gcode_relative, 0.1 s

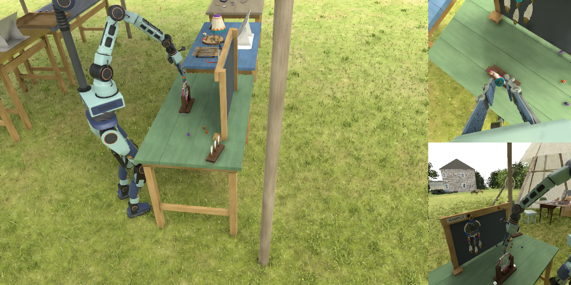R 580 10 282, 34 6 -94, 16 -99 0, 27. Base. Camera -334 -1994 1360, 39 68 -62, 85 -52 -5

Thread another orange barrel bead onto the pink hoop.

G91 G1 X-0.4 Y-0.9 Z10.0
